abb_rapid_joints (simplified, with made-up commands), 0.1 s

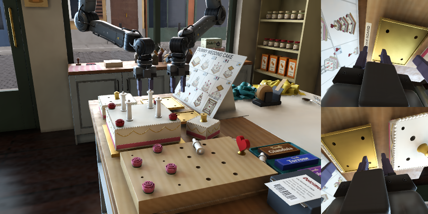R joints -14 15 -51 99 11 -79 30, 198 -40 850, 0 0 -100, 21 -98 0, 40. L joints -26 21 -40 107 7 -74 51, 165 117 851, 0 0 -100, 21 -98 0, 40. Torso joints 647. Base. Camera 1390 -99 1182, -94 10 -32, 11 99 0
T_ROB_R: MoveAbsJ [-14.0,14.5,-51.0,98.5,10.6,-78.6,30.1], v10, fine, tool0;
T_ROB_R: g_MoveTo 39.9;
T_ROB_L: MoveAbsJ [-25.6,21.5,-40.5,107.0,6.7,-74.0,50.5], v10, fine, tool0;
T_ROB_L: g_MoveTo 40.0;
Set_torso [647.3];
Set_base [0.0,0.0,0.0];

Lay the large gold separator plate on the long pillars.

T_ROB_R: MoveAbsJ [-13.8,12.9,-49.6,93.8,9.6,-75.0,29.5], v200, fine, tool0;
T_ROB_R: g_MoveTo 23.9;
T_ROB_L: MoveAbsJ [-24.4,19.7,-40.3,101.8,6.2,-70.8,50.2], v300, fine, tool0;
T_ROB_L: g_MoveTo 24.0;
Set_base [0.2,0.0,0.0];
